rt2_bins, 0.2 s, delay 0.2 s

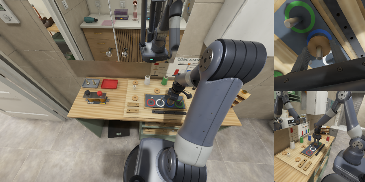R 459 14 69, 0 0 -100, -98 17 0, 47. Base. Camera 13 170 718, 58 14 -80, 23 -97 0

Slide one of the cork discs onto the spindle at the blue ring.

0 128 128 125 128 128 128 157 128 128 128
